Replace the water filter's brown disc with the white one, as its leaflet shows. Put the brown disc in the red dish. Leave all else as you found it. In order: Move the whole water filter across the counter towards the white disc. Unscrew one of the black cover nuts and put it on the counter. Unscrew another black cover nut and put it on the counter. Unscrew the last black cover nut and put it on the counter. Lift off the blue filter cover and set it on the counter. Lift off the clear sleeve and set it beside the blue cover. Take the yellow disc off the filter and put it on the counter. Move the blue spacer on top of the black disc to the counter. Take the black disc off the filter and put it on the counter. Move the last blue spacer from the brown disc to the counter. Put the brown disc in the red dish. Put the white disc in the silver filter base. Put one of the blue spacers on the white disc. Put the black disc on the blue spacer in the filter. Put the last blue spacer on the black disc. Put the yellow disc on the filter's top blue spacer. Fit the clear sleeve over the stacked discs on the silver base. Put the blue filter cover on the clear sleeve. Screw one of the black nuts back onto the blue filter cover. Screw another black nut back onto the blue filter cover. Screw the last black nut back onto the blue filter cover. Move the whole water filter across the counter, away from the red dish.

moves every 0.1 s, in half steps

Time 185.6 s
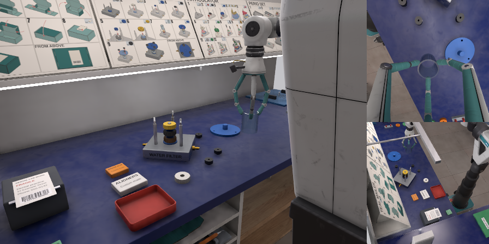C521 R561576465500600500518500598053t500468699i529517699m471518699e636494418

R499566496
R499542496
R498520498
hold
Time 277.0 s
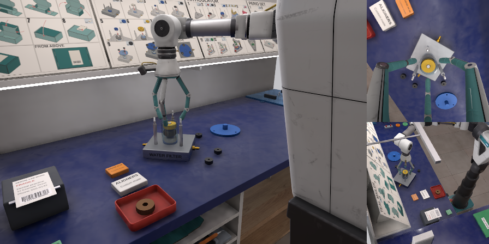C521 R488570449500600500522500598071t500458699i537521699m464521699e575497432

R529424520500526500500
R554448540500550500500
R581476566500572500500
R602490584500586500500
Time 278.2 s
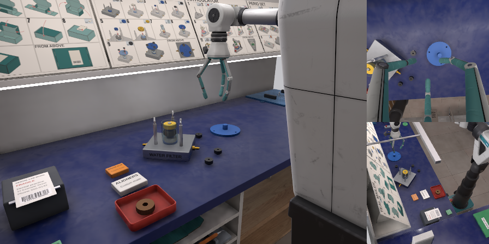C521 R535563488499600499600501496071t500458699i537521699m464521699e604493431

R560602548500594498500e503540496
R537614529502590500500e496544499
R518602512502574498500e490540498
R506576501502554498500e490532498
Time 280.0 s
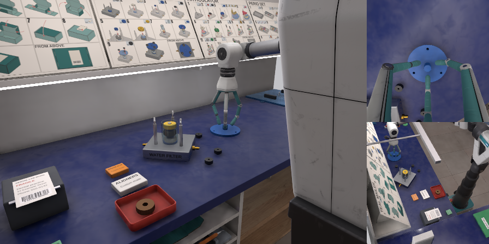C521 R544596496500600500576500435043t500473699i525514699m475514699e603505429

Rt500507499i491495498m509495498
Rt500503500i497498500m503498500
Rt500504499i496498499m504498499
Rt500508498i491495498m509495498
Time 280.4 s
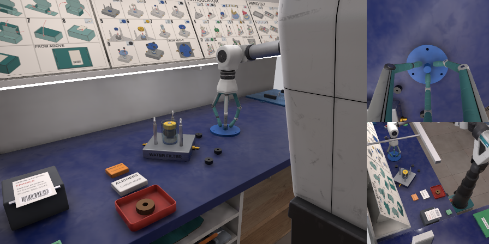C521 R544597496500600500576500435033t500476699i520511698m480512698e602506429

Rt500500501i501501501m499500501
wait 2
Rt500498500
R499496496
hold
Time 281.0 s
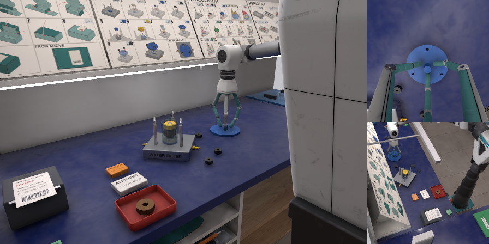C521 R544597495500600500576500435036t500475699i521512700m479512699e602506429

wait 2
Rt500505500i495497500m505497500
Rt500511500i491494500m509495500
Rt500505499i493496498m506497498
Rt500501500i499499500m501500500
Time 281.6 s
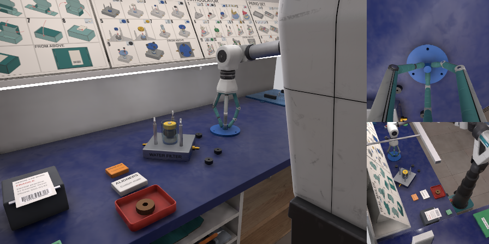C521 R544597495500600500576500435020t500483699i514508699m486508699e602506429

Rt500501500i499500500m501500500
Rt500509498i489494497m511494497
Rt500517494i479488492m520488492
Rt500521492i475485488m525485488
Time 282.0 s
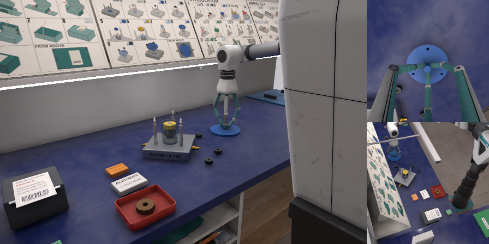C521 R544597495500600500576500435016t500485698i512507699m488508699e602506429

R498484498m524485489
R499466496t500519493
R498434498
R501404496
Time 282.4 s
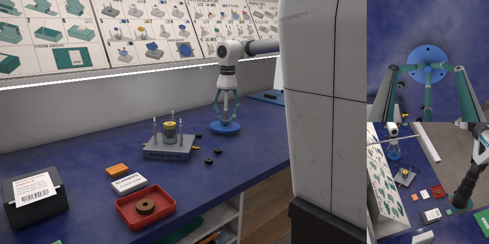C521 R544591495500600500576500435016t500486698i512507699m488508698e603504429

R501380496
R501368496
R490364488
R472362475
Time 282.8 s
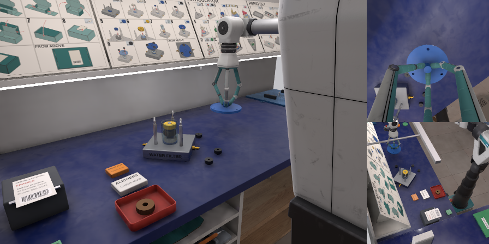C521 R543569495500600500576500435015t500486698i512507699m488508698e606496430

R446380453
R417412430
R397450410e464480508
R384476401
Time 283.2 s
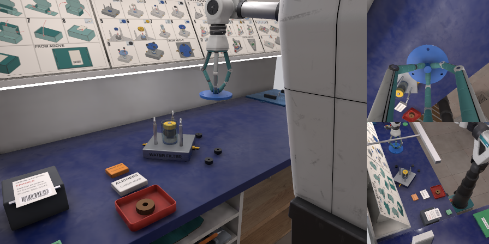C521 R531556486500600501576500435015t500486698i512507699m488508698e603490431

R379490396
R379494396
R379496396
R379496396
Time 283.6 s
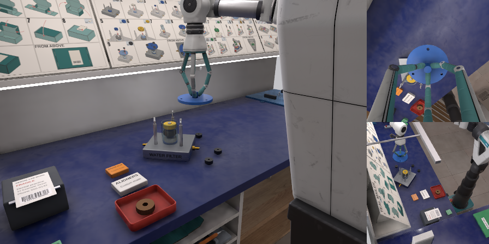C521 R508555466500600500576500435015t500486698i512507699m488508698e592490432

R382500401
R391504407498498502500
R414516425
R444528449
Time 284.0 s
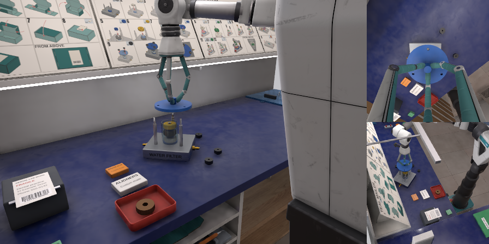C521 R490557451500600500576500435015t500486698i511507699m488508698e578491432

R473532473
R490522488
hold
hold
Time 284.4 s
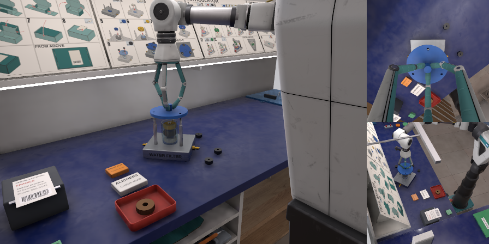C521 R488561450500600499576500435015t500486698i511507699m488508699e575494432

hold
R501500496502498500500
R501502496502496500500
R501508496
R501512496
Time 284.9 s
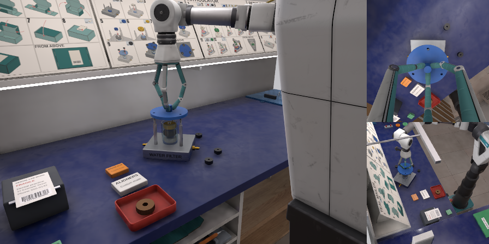C521 R488562450500600500577500436015t500486698i511507699m488508698e576494432

R501516496
R500518498t500518494i477484489
R500518498
R501518496
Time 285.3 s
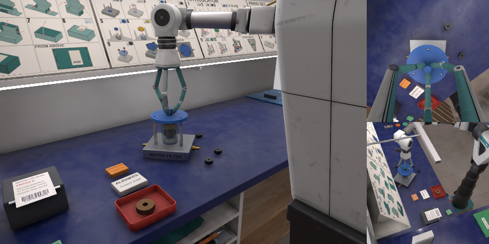C521 R488565450500600500577500437015t500485698i512507699m488508698e576495432

R499518496
R499516496
hold
hold
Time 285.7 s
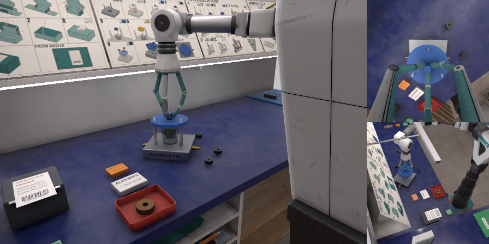C521 R488569450500600500577500437015t500485699i512506699m488507698e576497432

hold
R501498496500496500500t500514495i482489492m518489492
R500498498500494500500t500505499i494496498m506496498
R500498498500494500500t500499500i501500500m499500500
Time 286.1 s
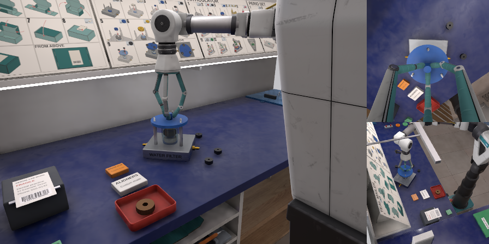C521 R488569450500600500579500438017t500484699i512507699m487508699e576497432

R500496498500496500500t500499500i501500500m499501500
R501494496t500498500i502501500m499501500
R501490496t500498500i502501500m499501500
R499472496t500494500i506503500m495503500
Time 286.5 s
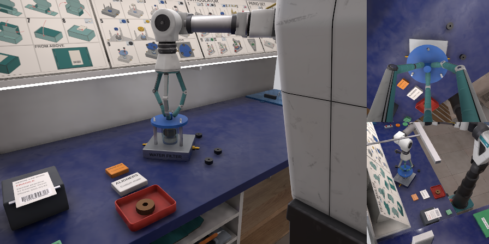C521 R488568450500600500580500439022t500482699i515508699m485509699e576497432

R502454500500496500500t500493500i507504500m494504500
R512442512500478500500m494503500
R529444530500456500500i503502500
R556460559500428498500
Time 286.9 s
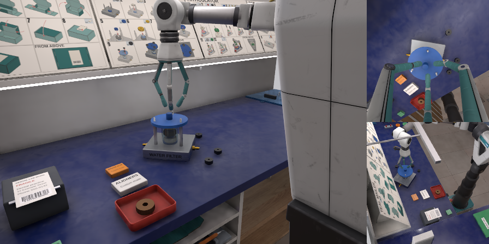C521 R490560452500600500586500448036t500475699i521512699m479512699e577493432

R578480586500406500500
R596506605500394500500
R598526608500390500500
R588562596502390500500
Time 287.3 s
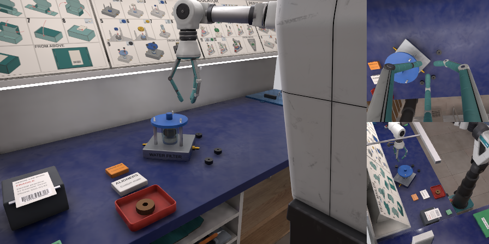C521 R507561471500600499599500512037t500475699i521512699m478512699e587492433

R569594576502390500500
R546620547502390500500
R524626523502392500500
R509608506502404500500
